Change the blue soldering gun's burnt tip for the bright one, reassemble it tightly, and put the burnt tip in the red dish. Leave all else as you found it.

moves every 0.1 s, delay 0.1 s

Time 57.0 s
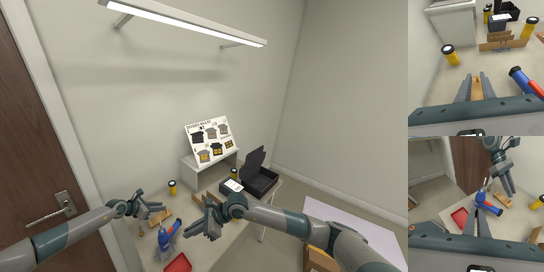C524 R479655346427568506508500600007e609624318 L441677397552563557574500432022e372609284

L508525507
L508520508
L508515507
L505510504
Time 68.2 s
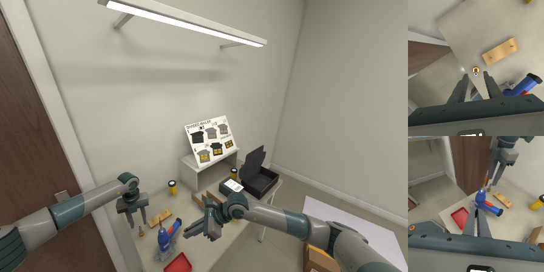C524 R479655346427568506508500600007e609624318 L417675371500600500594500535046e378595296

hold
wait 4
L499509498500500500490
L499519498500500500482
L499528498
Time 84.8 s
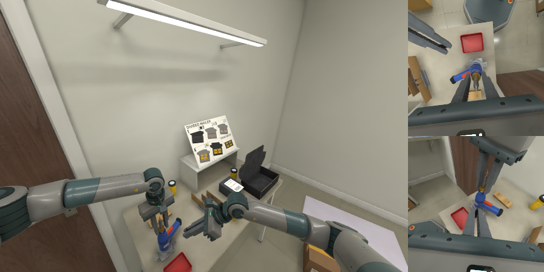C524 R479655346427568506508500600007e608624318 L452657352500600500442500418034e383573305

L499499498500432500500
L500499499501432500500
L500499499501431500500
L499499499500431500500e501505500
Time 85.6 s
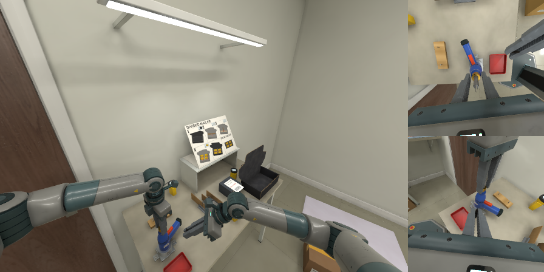C524 R479655346427568506508500600007e609624318 L452657352500600500586500449034e383578304

L500499499501431500500
L499499499501431500500
L499499499500431500500e501505500
L499499498500432500500
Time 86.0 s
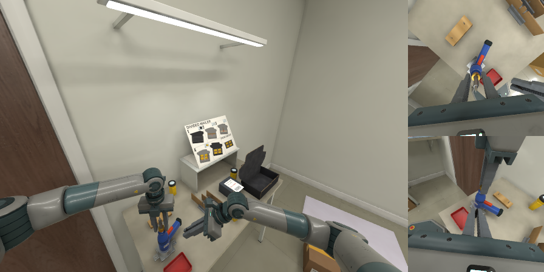C524 R479655346427568506508500600007e609624318 L452656352500600500596500530034e383580304

L500499499500432500500
L500499499500432500500
L500499499500431500500
L499499499500431500500
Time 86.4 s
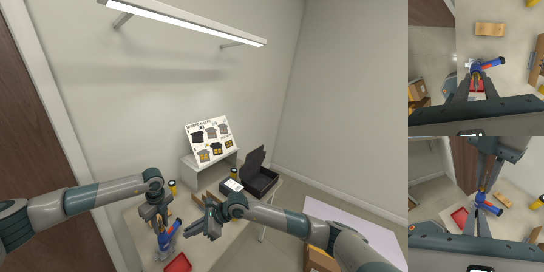C524 R479654346427568506508500600007e609624318 L452656352500600500552500585034e383582303

L500499499500444500500
L499500498500466500500
hold
hold
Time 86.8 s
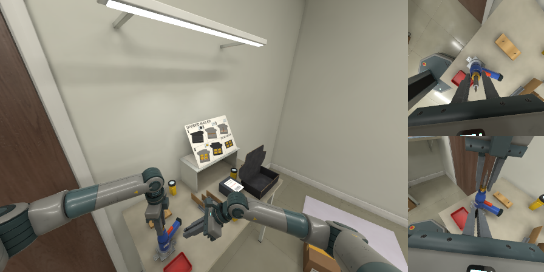C524 R479654346427568506508500600007e609624318 L452656352500600500494500600034e383585303

L500499499500499500480
hold
hold
hold
L500499499500513500500
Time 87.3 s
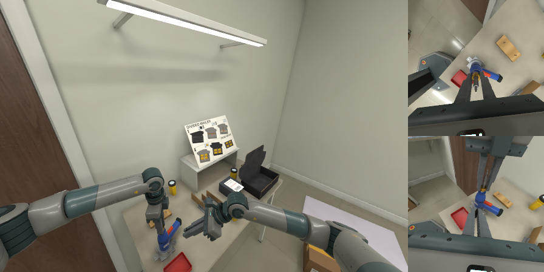C524 R479654346427568506508500600007e609624318 L452656352500600500493500600024e383585303

L500499499500535500500
L500499499500554500500
L500499498500564500500e501489503
L500499498500567500500
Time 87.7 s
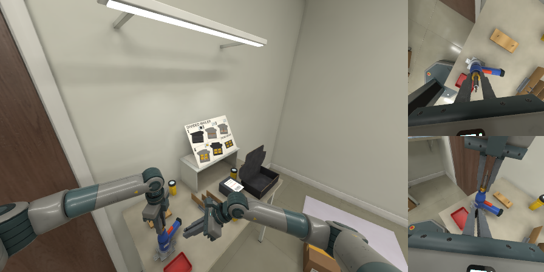C524 R479654346427568506508500600007e609624318 L452656352500600500535500594024e383583303

L500499498500569500500
L500499498500569500500
L500499498500569500500
L500499498500568501500
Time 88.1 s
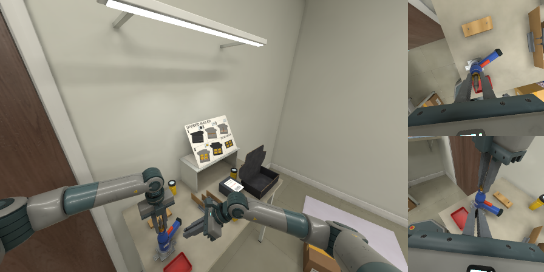C524 R479654346427568506508500600007e609624318 L452656352500600500593500537024e383579304

L500499498500569501500
L500499498500569501500
L499499498500569500500
L499499498500568500500e500492501
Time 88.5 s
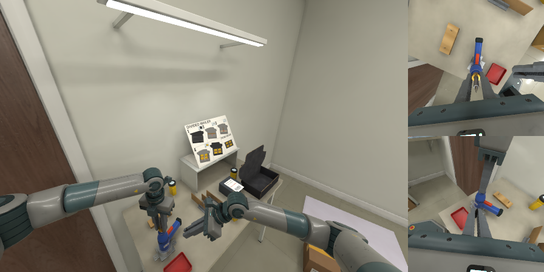C524 R479654346427568506508500600007e609624318 L452656352500600500590500457024e383577304

L499499498500568500500
L499499498500569500500
L499499498500569500500
L499499498500569500500
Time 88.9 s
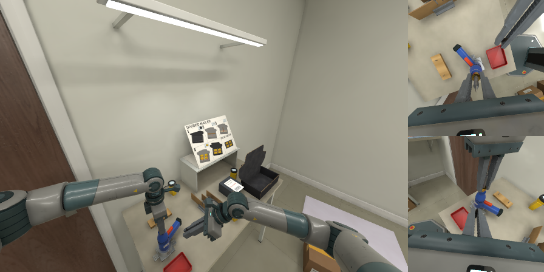C524 R479654346427568506508500600007e608624318 L452656352500600500529500404024e383575304

L499499499500568500500
L499499499500568500500
L499499499500568500500
L499499499501569500500e502493502
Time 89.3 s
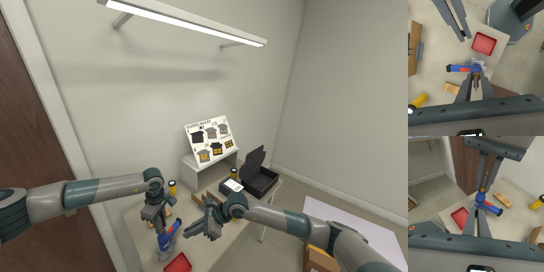C524 R479654346427568506508500600007e608624318 L452657352500600500449500414024e383574305

L499499499501569500500
L499499499500569500500
L499499499500569500500
L499499499500569500500
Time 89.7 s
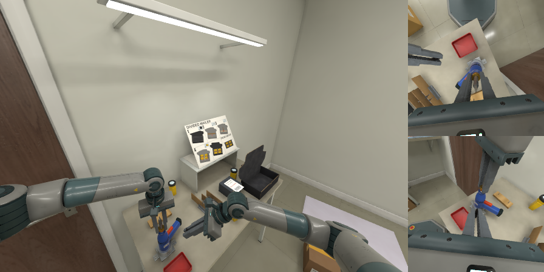C524 R479654346427568506508500600007e608624318 L452657352500600500402500480024e383572305

L499499499500568500500
L500499499500556500500
L500499499500534499500
hold
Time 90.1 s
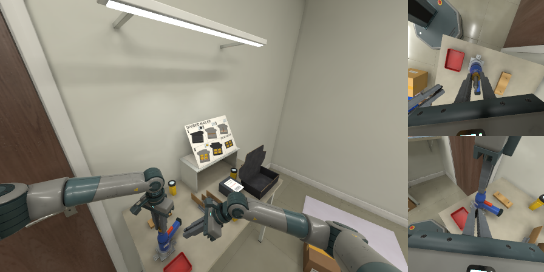C524 R479654346427568506508500600007e608624318 L452657352500600500414500552024e384571305

hold
hold
hold
L500499499500500500510
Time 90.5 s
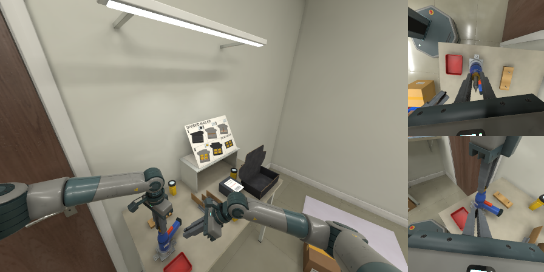C524 R479654346427568506508500600007e609624318 L452657352500600500418500557024e384571305

L500499499500500500509
hold
hold
L499500498500496499500
L499499498500477499500
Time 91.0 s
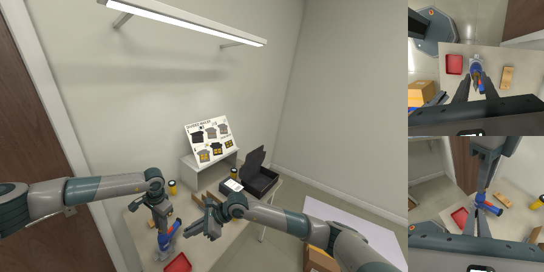C524 R479654346427568506508500600007e608624318 L452657352500600500418500557033e384571305

L499499498500455500500
L500499499500440500500e502502501
L500500499500434500500
L500499499500432500500
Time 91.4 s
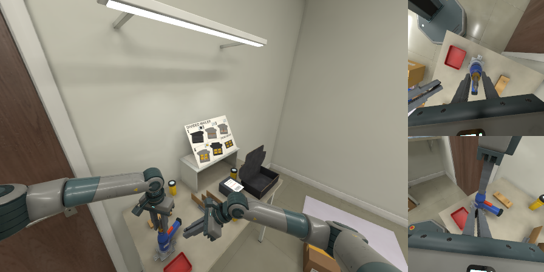C524 R479655346427568506508500600007e609624318 L452657352500600500400500508033e384572305

L499499499500431500500
L499499499500431500500
L499499499500431500500
L500499498500432500500
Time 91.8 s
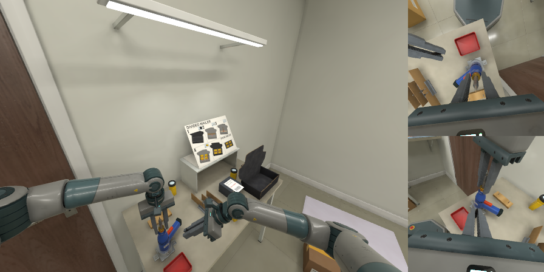C524 R479655346427568506508500600007e609624318 L452657352500600500427500432033e383574305

L500499498500432500500
L500499498500432500500e502504501
L499499499500431500500
L499499499501431500500
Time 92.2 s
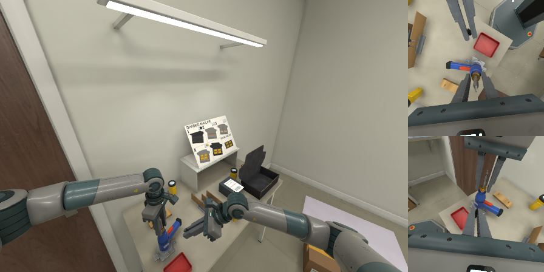C524 R479655346427568506508500600007e609624318 L452657352500600500500500400033e383575305

L499499499501431500500
L500499499500432500500
L500499499500432500500
L500499499500432500500
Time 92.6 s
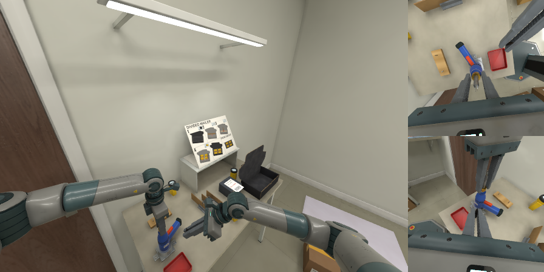C524 R479655346427568506508500600007e609624318 L452657352500600500574500433033e383577304

L500500498500431500500e501505500
L500499499500431500500
L499499499500431500500
L499499499500432500500
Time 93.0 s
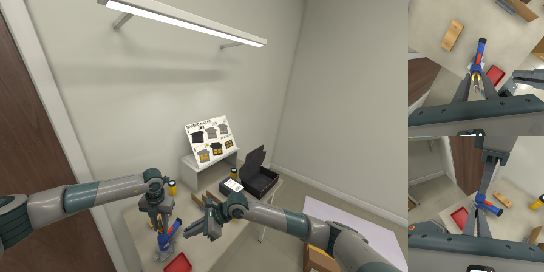C524 R479655346427568506508500600007e609624318 L452657352500600500600500499033e383579304

L499499498500432500500
L500499498500431500500
L500499499500431500500
L500499499500431501500
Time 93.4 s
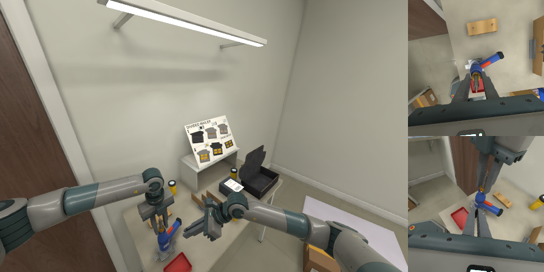C524 R479654346427568506508500600007e609624318 L452657352500600500560500580033e383582303

L500499499500435500500
L500500498500455500500e501503500
L499499499500477500500
L499499499
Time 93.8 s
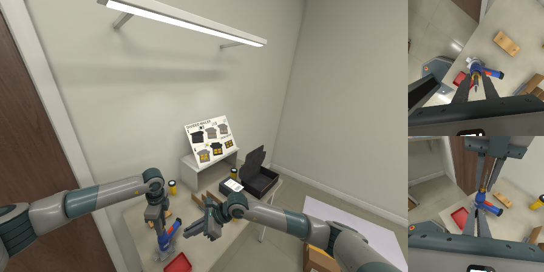C524 R479654346427568506508500600007e609624318 L452657352500600500497500600033e383584303

L500499499500498500481
hold
hold
hold
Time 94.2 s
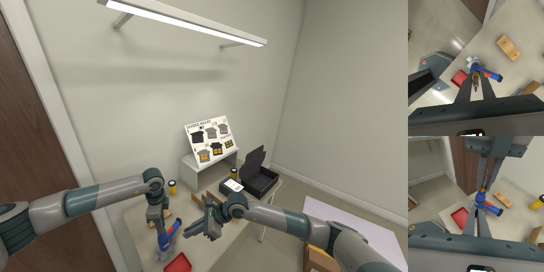C524 R479654346427568506508500600007e609624318 L452657352500600500493500600024e383584303

L499499499500504500500
L499499499500523500500
L499499499500545500500
L499499499500561500500
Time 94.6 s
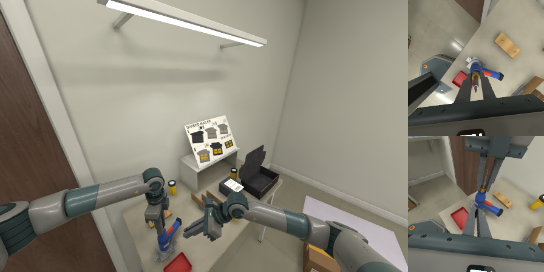C524 R479654346427568506508500600007e609624318 L452657352500600500517500599024e383583303

L500499499500567500500
L500499499500568500500
L500499499500568500500
L500499499500569500500
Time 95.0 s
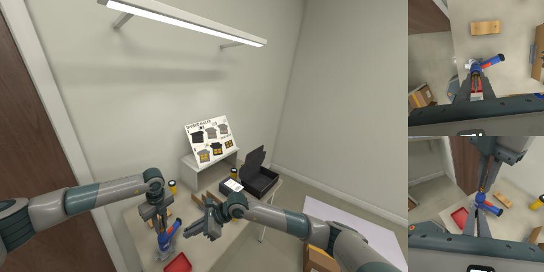C524 R479654346427568506508500600007e609624318 L452657352500600500583500556024e383581304

L499499499500569500500
L499499499500569500500
L499499499500568500500e501491502
L499499499500568500500
